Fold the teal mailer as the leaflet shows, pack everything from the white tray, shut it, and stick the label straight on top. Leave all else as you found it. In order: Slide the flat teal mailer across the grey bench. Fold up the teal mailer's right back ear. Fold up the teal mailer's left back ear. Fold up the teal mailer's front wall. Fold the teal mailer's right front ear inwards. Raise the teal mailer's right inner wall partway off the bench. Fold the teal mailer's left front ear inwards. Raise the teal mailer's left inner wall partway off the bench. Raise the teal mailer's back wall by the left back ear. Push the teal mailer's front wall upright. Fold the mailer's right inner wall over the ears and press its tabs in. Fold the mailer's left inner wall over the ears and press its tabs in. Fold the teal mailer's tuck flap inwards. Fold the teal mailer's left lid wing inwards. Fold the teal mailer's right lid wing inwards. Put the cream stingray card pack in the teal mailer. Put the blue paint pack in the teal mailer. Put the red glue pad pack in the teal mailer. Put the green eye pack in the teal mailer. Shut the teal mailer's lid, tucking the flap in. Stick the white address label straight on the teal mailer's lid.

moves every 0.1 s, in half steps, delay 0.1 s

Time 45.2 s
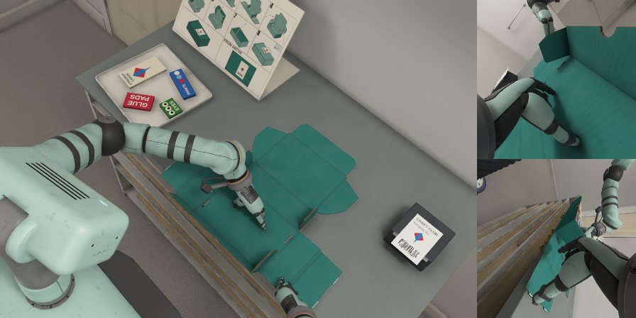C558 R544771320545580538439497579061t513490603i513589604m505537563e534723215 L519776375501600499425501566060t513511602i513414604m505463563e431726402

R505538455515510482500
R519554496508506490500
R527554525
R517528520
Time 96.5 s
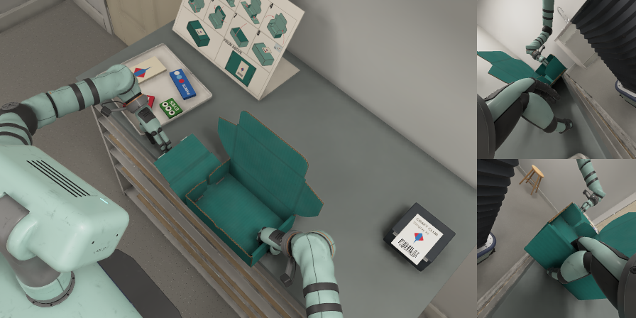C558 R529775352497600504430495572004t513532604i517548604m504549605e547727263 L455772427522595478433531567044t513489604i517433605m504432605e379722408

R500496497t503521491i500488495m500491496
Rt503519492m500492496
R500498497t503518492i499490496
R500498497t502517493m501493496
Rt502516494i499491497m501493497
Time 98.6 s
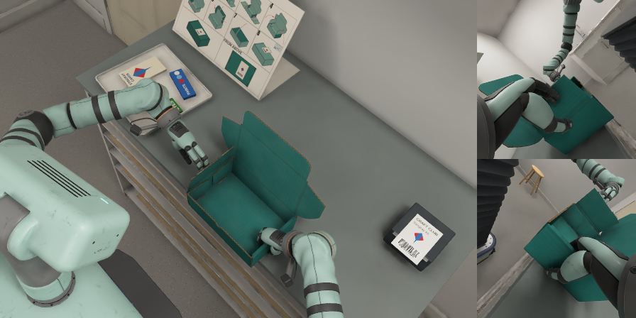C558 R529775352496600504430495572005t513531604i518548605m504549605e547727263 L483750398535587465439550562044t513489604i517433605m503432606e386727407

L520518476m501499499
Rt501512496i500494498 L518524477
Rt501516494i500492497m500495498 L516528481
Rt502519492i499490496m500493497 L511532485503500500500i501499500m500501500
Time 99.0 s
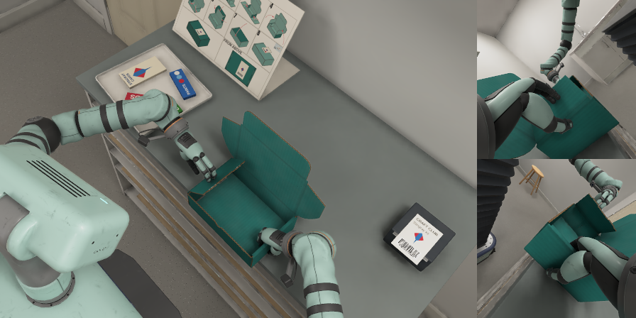C558 R529775352496600504430495572005t513531604i518548605m504548605e547727263 L488754393535586464439550561044t513489604i517432605m504431605e390731405

L508532490506500505500
Rt502518493 L506526491514500512500i500501500
Rt502517493 L507520493520498518500
L506512491523500523500
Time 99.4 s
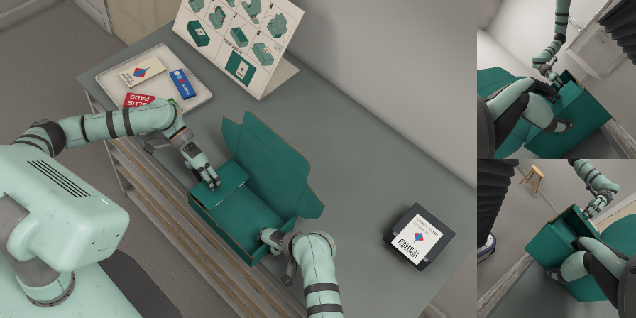C558 R529775352496600504430495572004t513531604i517548605m503548605e547727263 L490761391530591471436542565044t513489604i518432605m503432605e393733404

Rt501516494i500491496m501494497 L506508491526500526500m500501500
Rt501515495i500492497 L507506493526500526500m500501501
Rt501514495 L505508494523500523500
Ri500493497 L501514494517500517500
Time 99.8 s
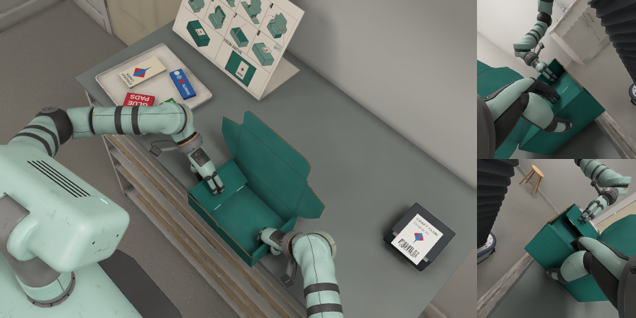C558 R529775352496600504430495572004t513531604i517548605m504548605e547727263 L491764390512599488431517570044t513489604i518432605m503432605e398727409

Rt501513496m500495498 L499522498510500510500
Rt501512496i500494498 L499530498m500501500
L499526498501500502500m500501500
Rt500511496m500495498 L499514498
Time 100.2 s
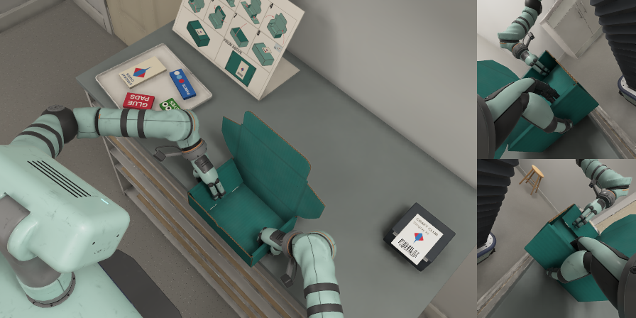C558 R529775352496600504430495572005t513531604i518549605m503549605e547727263 L491769390505600495430508571044t513489604i518432605m503433605e401726410

Rt500509497i499495498m500496498
Rt500508497i499496498
Rt500507498i500496499 Lm500499501
L500502500501502502500t500495500i500505500
Rt501511496i500494498m500495498 L506506505504506502500t500489500i500511500
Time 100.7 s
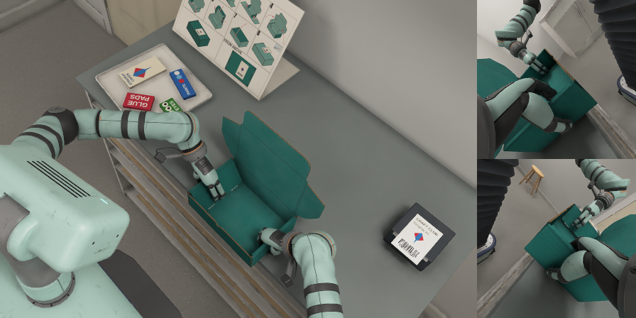C558 R529775352496600504430495572005t513531604i518549605m503549605e547727263 L491770390505600495430507571043t513489604i518432605m503434605e402726409

L507510507506506505500t500488500i500512500m500499500
Rt500509497i499495498m500496498 L503514505507502507500t500496499i500503499m500503499
Ri499496499 L500514503t502480494i499510497m500509498
L497514502501500502500t503466486i499518493m500513496
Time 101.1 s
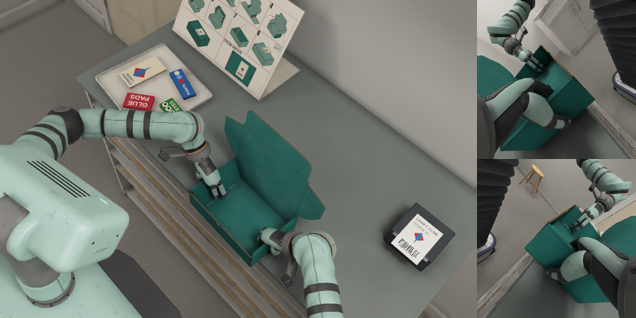C558 R529775352497600504430495572005t513531604i518549605m503548605e547727263 L492772392501600499432501573032t513482605i518441605m503434605e405726409

L495510503t504463483i499521492m500513496
Rm501497499 L497508502499500498500t505464482i500522491m500510497
L496506501495500496500t505466483i500523491m500510497
Rt500510497i500499499m500499500 L497502500494500495500t504469484m501508498
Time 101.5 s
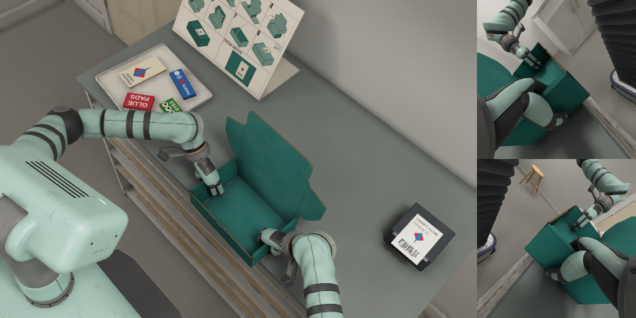C558 R529775352497600503430495572005t513529605i517547605m503547604e547727263 L491774393501600500432500573011t513471601i518449602m503447602e405726409

Rt500510497i501501500 L497500500493500493500t504473486i499518493m501507499
Rt500509497 L496500501494500495500i501519492
Rt500510497 L496502501i502520491m500508497
Ri500499500 L496504501i501520490
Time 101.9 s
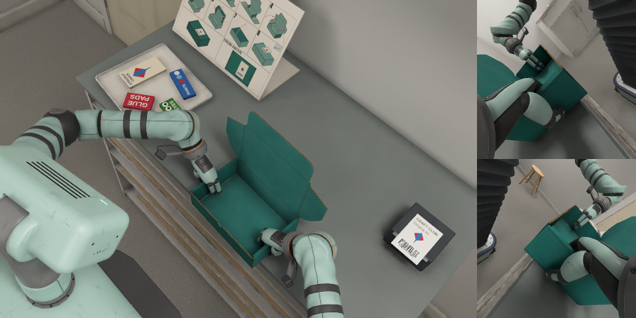C558 R529774352497600504431495572006t512529605i518548604m503547605e547727263 L490774394504600496432506573003t512466601i515451603m504450603e402727409

Rt501512496i500498499m501498499 L497504500499502498500
Rt501512496i499497499
Lm500509496
Rt501514495i500496498m500497498
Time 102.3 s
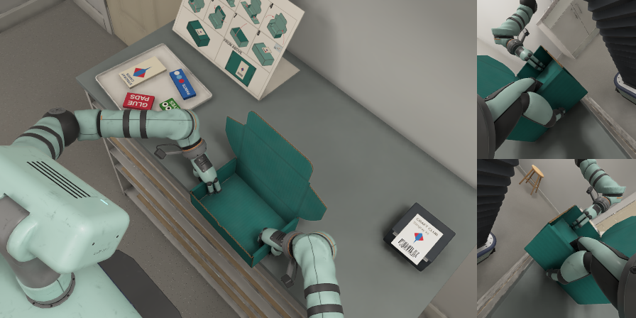C558 R529775352497600504430495572005t512530604i518548604m504547605e547727263 L490774394505600495432507573003t513466601i518451603m504450603e402727409

Rm500496498 Lt503475486i498519490m500509495
Rt501508498i500498499m500498499
Rt500501500i499500500m500500501 Lt503476487i498518491
Rt500499500i499501500m500501500
Rt500499500i500502501m500502500
Rt500498500i500503501m500503500
Rt500498499i500503500m500503500
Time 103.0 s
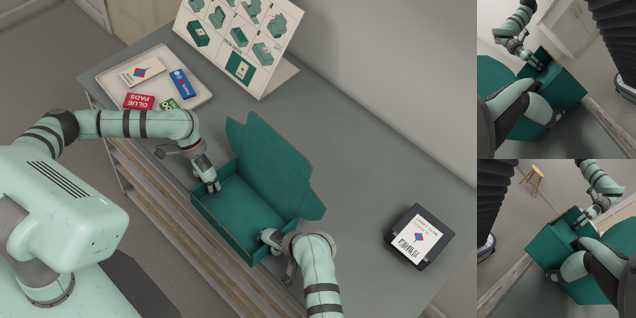C558 R529774352496600504430495572009t512527605i517549604m504548605e547727263 L490774394505600495432507573003t513466601i518451603m503450602e402727409

Rt500492499i500508500m500509500 Lm501510494
Rt500488499i500513500m500513500
Rt500490500i500510500
Rt500495500i500506500 Li498519490
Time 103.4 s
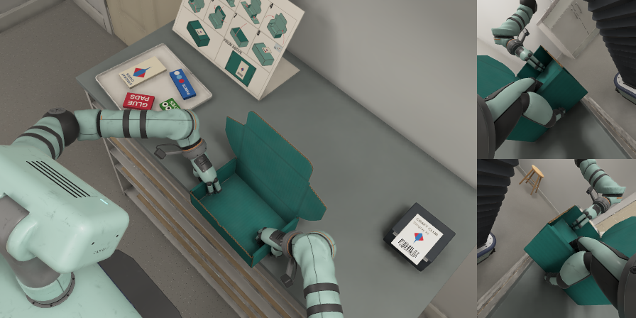C558 R529775352496600504430495572024t512520604i517557605m504557605e547727263 L490774394505600495432507573003t513466601i518451603m503450602e402727409

hold
Lm501511493
R499490498
R499472498
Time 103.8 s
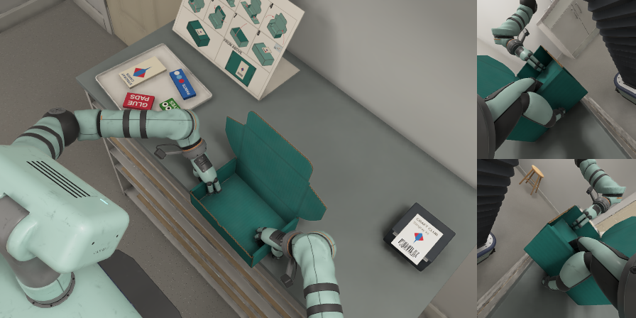C558 R529775352496600504430495572035t512515604i518563605m504563605e547727263 L490774394505600495432507573003t513466601i518451603m504450602e402727409

R499458498 L496502498
R499450498
R500440500
R498430501
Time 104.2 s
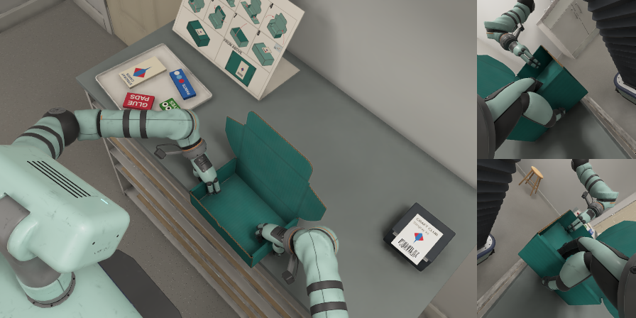C558 R529767352497600504430495572035t512515604i518563605m504563605e550723263 L490774394505600495432507573003t513466601i518451603m505450602e402727409

R497436500
R499466498 Lt503476488m499512493
hold
hold
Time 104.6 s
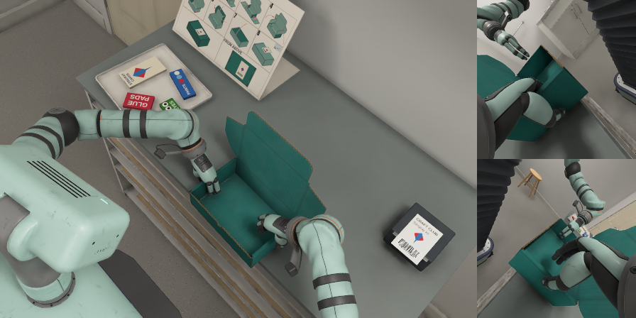C558 R529755352497600504430495572035t512515604i518563605m504563605e553716263 L490774394505600495432507573003t513466601i518451603m506450602e402727409

hold
Li498519491m498512492
hold
R498498501
hold
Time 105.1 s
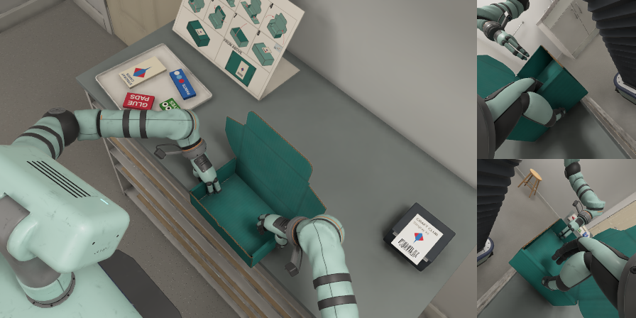C558 R529755352496600504430495572035t512515604i518563605m504563605e553716263 L490774394505600495432507573003t513467601i518451604m503450602e402727409

Lt504477489i498518491
hold
Lt503478490i498517492
hold
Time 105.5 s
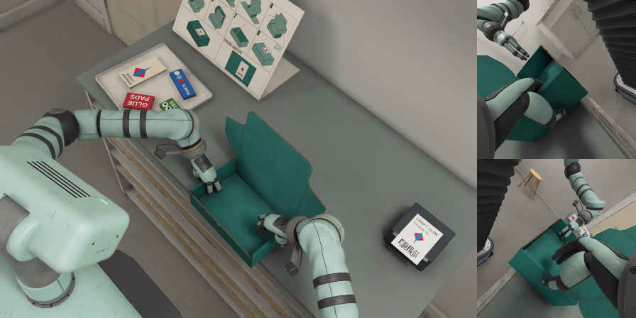C558 R529755352496600504430495572035t512515604i518563605m504563605e553716264 L490774394505600495432507573003t514467602i520452604m502451601e402727409

Rt501498501i500503501m500497499
Rt500491502i498511502m500486491
Rt501482501i497520501m501475475
Rt500479499i496521498m501479466
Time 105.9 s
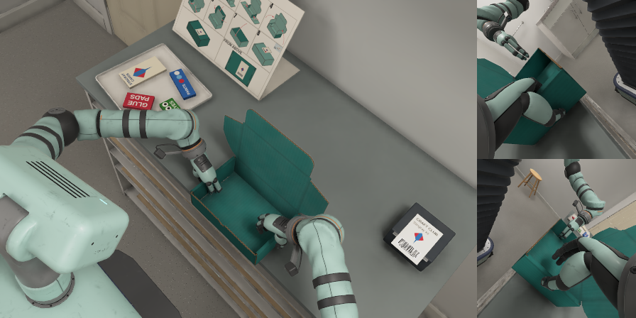C558 R529755352496600504430495572038t512512605i517567606m504558602e553716264 L490774394505600495432507573003t512467602i514451603m502451601e402727409

Rt500483497i497514497m501489470
Rm501498483 Lt504479490
Rt500496499m501499492
hold
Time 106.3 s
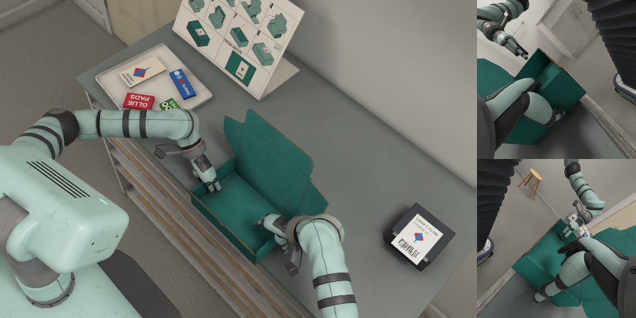C558 R529755352496600504430495572059t513491604i513588604m505537566e553716264 L490774394505600495433507573003t512467602i514451603m502451601e402727409

hold
R476486532504508502500t500510501i499494501
R454478564507516507500t500512501i499489501
R446476577509518509500t500509502i500492502 Lt503480490
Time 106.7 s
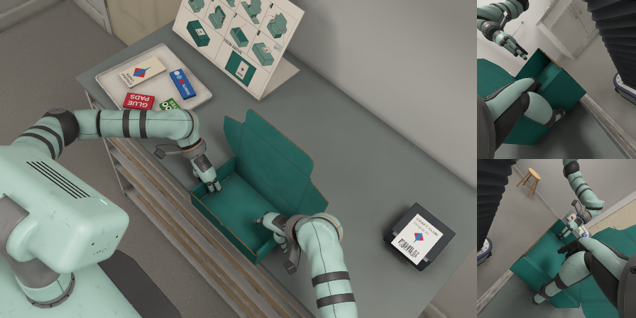C558 R527754355496600505432494573058t512491604i513586605m506536563e552717266 L490774394505600495432507573003t512467602i514451603m502451601e402727409

R446476577509518506500t501515503i501486502m500500498
R446480577509518506500t500499500i500501499m499500500
R447488578510518508500 Lt503479490i503518491m502512492
R450502579511514505500t500493498i500505498m500500501 Lt503475488i502522489m503515491
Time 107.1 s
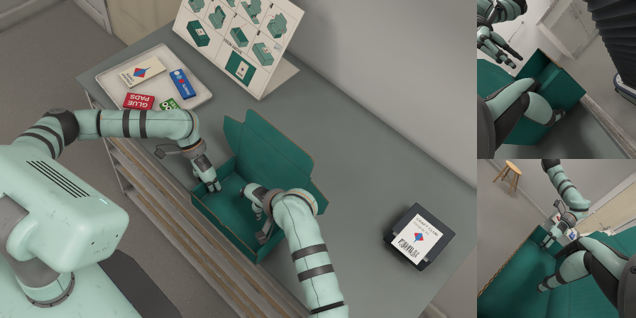C558 R515750373492599512443486581036t513505607i513573607m505536562e549719279 L490774394505600495433507573003t512467602i514451603m502451601e402727409

R453512579511510505500t500500499i500500499
R454516581509510506500
R456524577508510504500t500507501i500492501 Lt502476488i499519491
R465544558508508501500t501525499i502475498m500500498 Lt501478490i498516493m503513492
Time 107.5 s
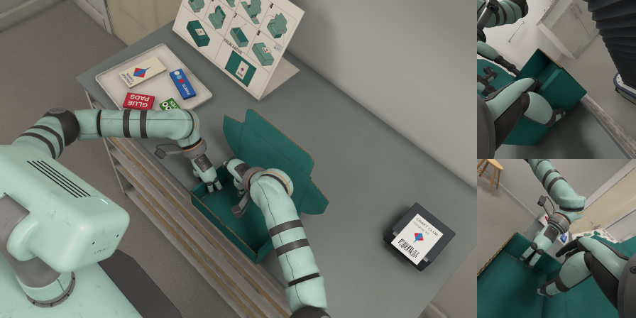C558 R505752391488598519452478585043t513501605i513576605m505536562e540722294 L490774394505600495432507573003t512467602i518452604m501452601e402727409

R478558538t500502500i500497500m500501500 Lt501481492i499515493m503512492
R490542517503502500500t500494499i500509499 L499504498t501483493m501512492
Ri499517500m500500501 Li502515494m498512493
Ri500508499 Li499513494
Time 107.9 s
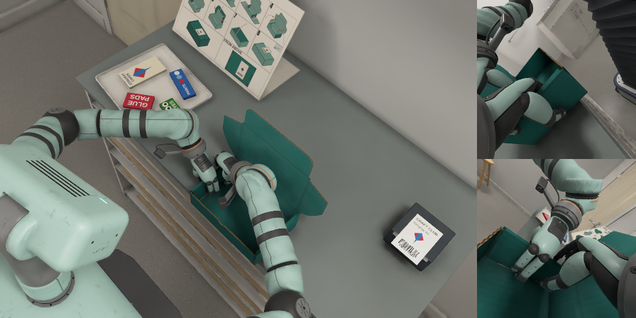C558 R500762401488597522455475586031t513509605i513569606m505537562e532727300 L490774394505600495432507573003t513468602i518452604m505452601e402727409

Ri500502500 Lt500483493i498512495m504510494
Lt500484494i498511496m504509495
Rt500499500 Lt500485494i498510496
R500504500500498500500 Li499511495
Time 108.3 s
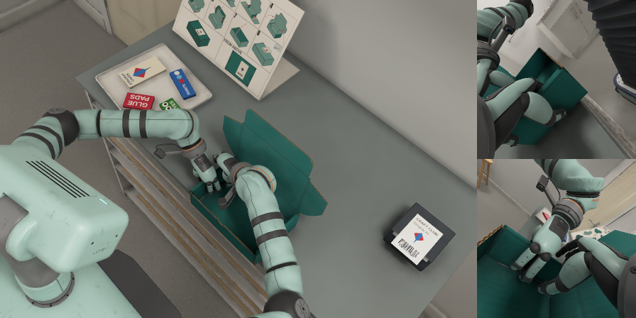C558 R500763400488597523455474586041t513503605i513576605m505537562e532727300 L490774394505600495432507573004t513468602i518452604m504452602e402727409

R502514503500496500500 Li499512495
R505518504500494500500 Lt500483494i499513495m500511494
R503514500 Lt500482493i499514494m499511493
R502514499 L498506497t500481492i499515494m499512493
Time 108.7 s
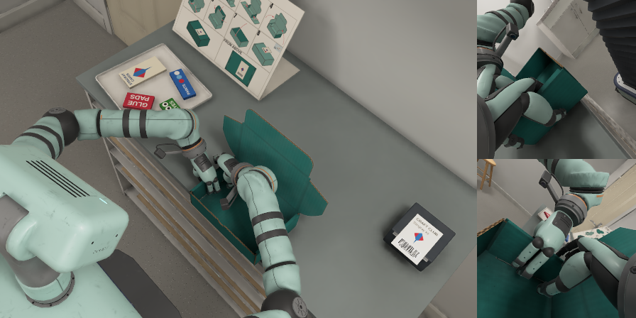C558 R500765401487597522453474584042t513502605i513576605m505536562e530728301 L490774394505600495432507573004t513468602i518452604m505451602e402727409

R502518499 Lt500482493i498514494
R502520499 L499508498t500484494i497512495m502511494
R502522496 Lt500486495i498511496m502509495
R500524497m500500503 Lt501487496i500510496m501508496
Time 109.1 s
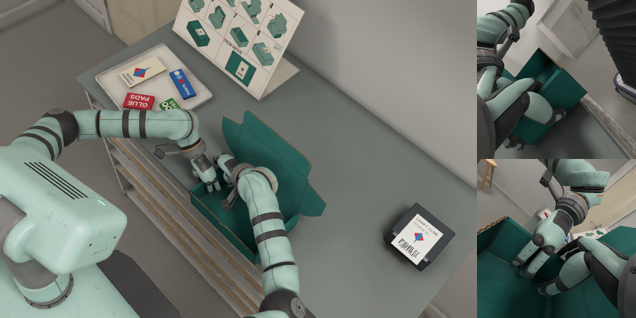C558 R500766402487596523452473584042t513502605i513576605m505537560e530728301 L490774394505600495432507573004t512468603i517452605m503451602e402727409

R502526499 Lt501488496
R502526499 Lt500489496i500510496
R500528497 Li500509497m500508496
hold
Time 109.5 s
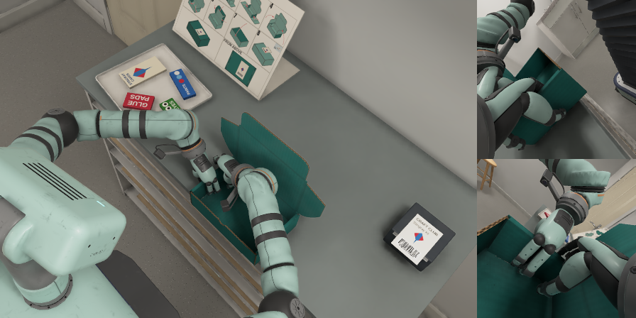C558 R500766402487596524452473584042t513502605i513576605m505538559e530729301 L490774394505600496432507573004t513467603i518451605m504451603e402727409

Rm499499505 Li499510496
Rm499499506 Lt501489497
hold
Rm500498506
R500522497m500498506
R500512497m500498507
R502500499m500498507 Lt500490497i499508497m500507496
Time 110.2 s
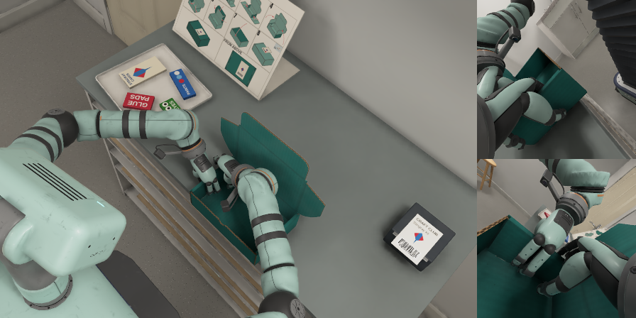C558 R500766401487596524452473584042t513502605i513576605m505537561e530729301 L490774394505600496432507573004t513468603i518451605m504451603e402727409

R502490499m500498507
R500468500
R499434498m500500502
R500436497m500501496
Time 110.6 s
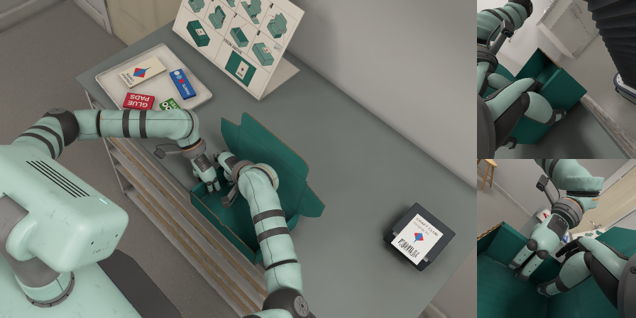C558 R500761402487597522452474584041t513502605i513576605m505535568e531727301 L490774394505600495432507573004t513467603i517451605m503451603e402727409

R500468497m500502494
R499490498
hold
hold
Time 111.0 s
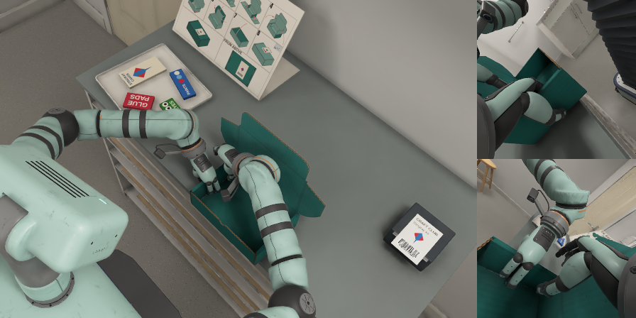C558 R500754401487597522452475584042t513502605i513576605m505537563e534723302 L490774394505600495432507573004t513467603i517451605m503451603e402727409

R518502456493506497500t500494500i500506500 Lt502480491i500516492m501512493
R534506415489514495500t500489499i500512499 Lt503471484i499523488m501515491
R540508401487516495500t500489498i500511498
R539510399484514494500 L499506496t503471484m500516490
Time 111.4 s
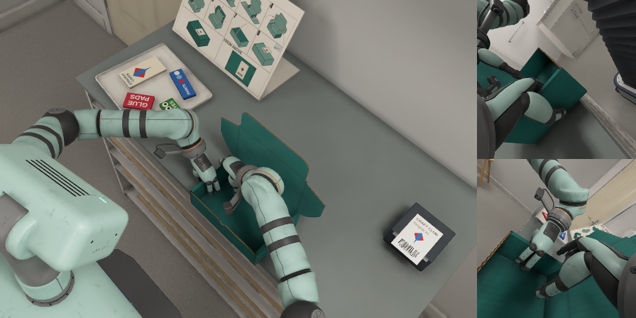C558 R505755390491598518458480588054t513494604i513586605m505537562e539724294 L490774394505600495432507573003t514466602i519451605m505451603e402727409

R536518404484514494500t500497499 L498504494501498502500
R532530414483516493500 L498504494501496502500
R525558441481516494500
R515580470482514495500 L498504497
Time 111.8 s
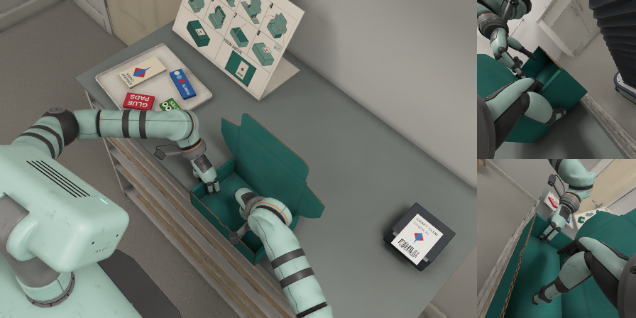C558 R513761370498600507468493594058t513490603i513586605m505537562e546723278 L490774394504600496431506572003t513467603i518451605m505451603e402727409

R506556488489508495500
hold
R498500497
R499498498500500500500 Lm499517489
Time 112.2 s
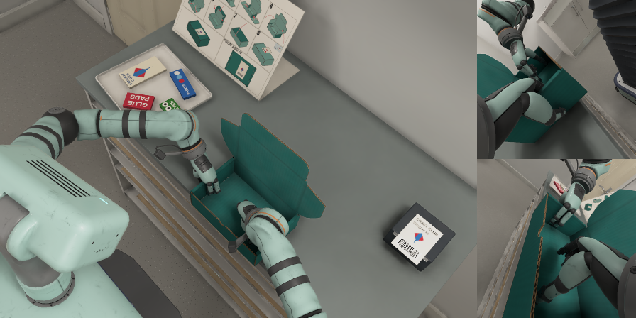C558 R515771368500600500473500596058t513490603i513586605m505537562e545727276 L490774394504600496431506572003t513466603i518451605m505451603e402727409

R499498498
B502504500
B508513500
B516526500
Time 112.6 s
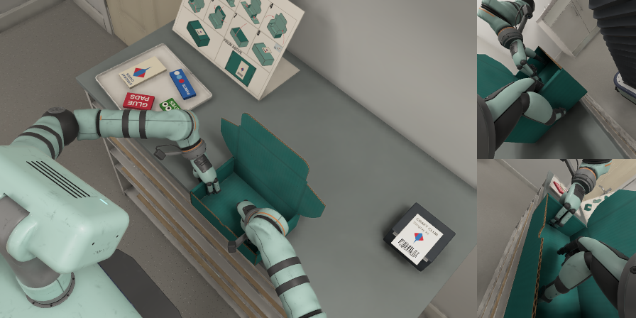C558 R514771368500600501473499596059t513490603i513586605m505537562e545727277 L490774395504600497431505572003t513466603i518451605m505451603e402727409

B523537500
B528544500
B530548500
L497504500500500500500 B529547500
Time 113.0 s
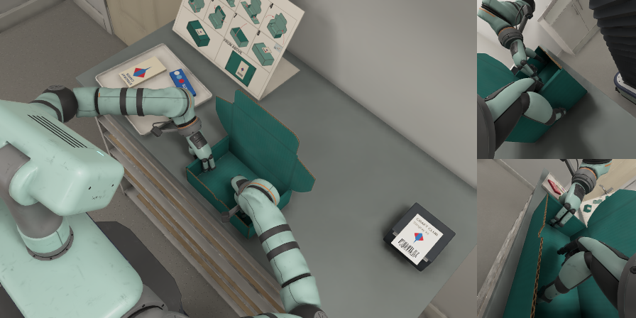C558 R510771389500600500473500596059t513490603i513586605m505537562e541727295 L486774415504600496431506572003t513466603i518451605m505451603e398727427

Lt504472484m500517488 B526542499
B522534499
B515524500
B507511501
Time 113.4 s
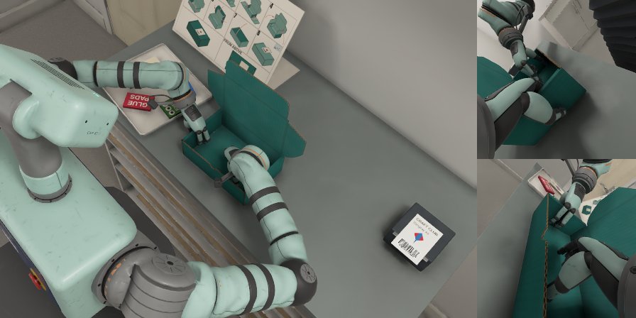C558 R506771409500600500473500596059t513490603i513586605m505537562e537727315 L482774436504600496431506572003t514466603i518451605m503451602e394727449

hold
Lt502473485m502516489
hold
L498504501
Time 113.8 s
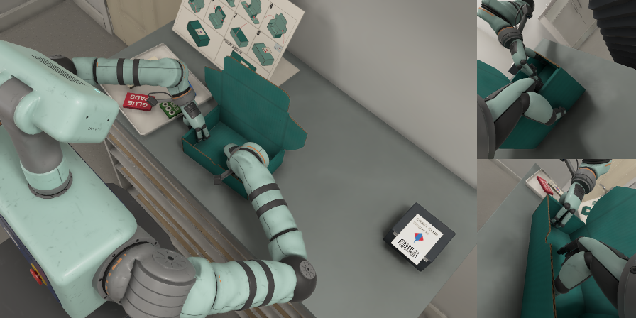C558 R506771410500600500473500596059t513490603i513586605m505537562e536727318 L481774436504600497431505572003t514466603i518451605m503452602e393727452

hold
hold
hold
hold
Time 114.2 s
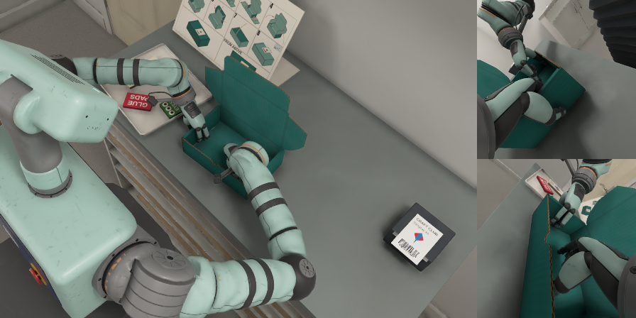C558 R506771410500600500473500596059t513490603i513586605m505537562e536727319 L481774437504600496431506572003t514466603i518451605m503452602e393727452

L499498498
hold
L499498498
R503502500500496500500
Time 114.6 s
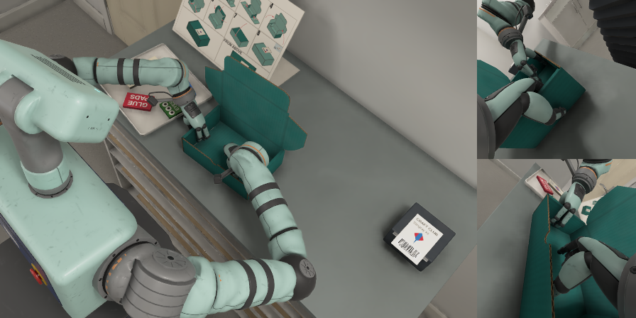C558 R506771410500600500473500596059t513490603i513587605m505537562e536727319 L481774437504600496431505572003t514466603i518451605m503452602e393727452

R513518508500486500500
R518528512500482500500
R512524506503488500500
R503516500
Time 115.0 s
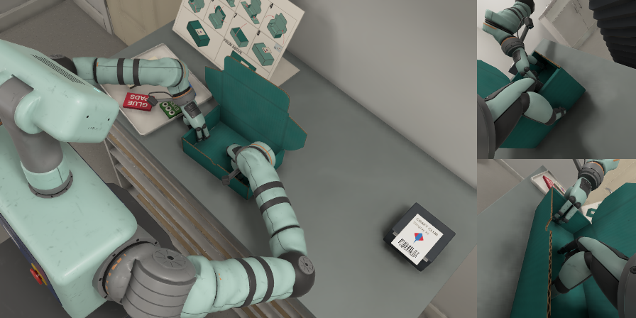C558 R509776412500600500464500593059t513490603i513587604m505537562e536727320 L481774437504600496431506572003t514466603i518451605m503452602e393727452

R499510496
Ri500503499
hold
Ri501503499
Ri501503499 Lt501476488i499520490m501514491
Lt500489496i499509497m501506497
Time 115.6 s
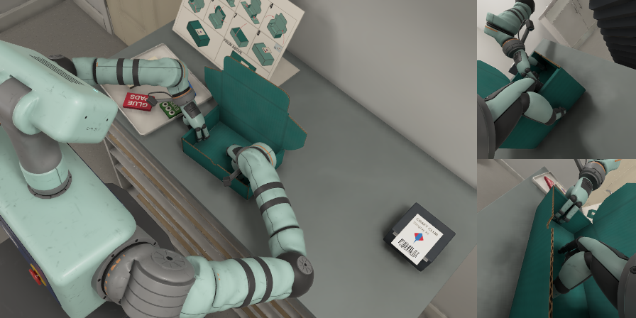C558 R508776412500600501463499593061t513489603i513588604m505537562e535727320 L481774436504600496431506572003t514466603i518451605m503452602e393727452

Rt500502500 Lt500501500i501500500m499500500
Ri501503499 Lt500501500i501499500m499499500
R500510497 Lt500501500i501499500m499499500
Lt500502500i500498500m500498500
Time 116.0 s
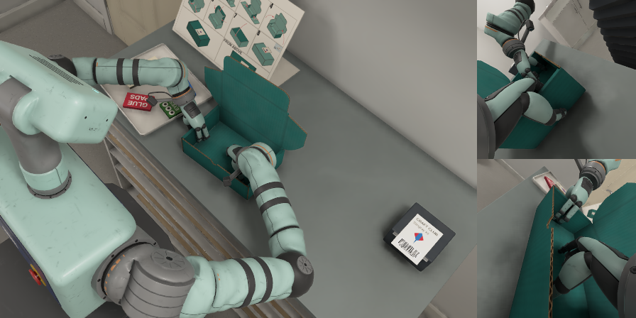C558 R508776412500600500463500593061t513489602i513589604m505537562e535727321 L481774436504600496431506572007t514468603i518449605m503450603e393727452

Rt500503501 Lt500505500i500496500m499496500
Rt499504501i500503499 Lt499509501i500495500m500494501
Rt500506501 Lt499508501m500494501
Lm501497502
